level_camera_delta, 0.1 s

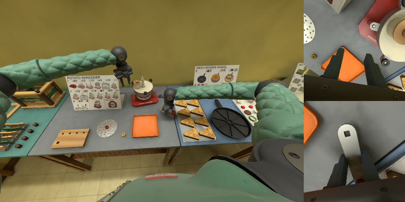R 123 688 494, 0 100 0, 49 1 87, 26. L -185 459 581, 0 100 0, 80 0 60, 38. Base. Head -14 47. Camera 738, 0 74 67, 100 0 0

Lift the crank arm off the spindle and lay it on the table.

R504522494500503499475 L505501557501522500500 B500500500
